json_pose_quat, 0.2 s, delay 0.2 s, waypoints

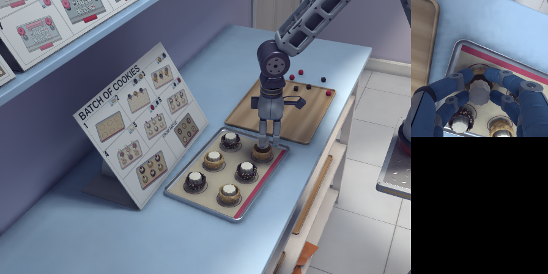R 695 233 929, 0 0 -100, -35 94 0, 14, tips 18 -15 145, 18 15 146, -18 21 147, -18 -22 147. Camera 328 1240 1743, 39 -69 -60, -88 -46 -5
{"arm": {"position": [0.695, 0.233, 0.929], "rotation": [0.002, -0.179, 0.984, 0.000], "gripper": 0.014, "thumb": [0.018, -0.015, 0.145], "index": [0.018, 0.015, 0.146], "middle": [-0.018, 0.021, 0.147], "ring": [-0.018, -0.022, 0.147]}}

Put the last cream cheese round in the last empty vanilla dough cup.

{"arm": {"position": [0.694, 0.231, 0.912], "rotation": [0.001, -0.186, 0.983, 0.001], "gripper": 0.022, "thumb": [0.018, -0.021, 0.146], "index": [0.018, 0.020, 0.147], "middle": [-0.018, 0.021, 0.146], "ring": [-0.018, -0.020, 0.146]}}
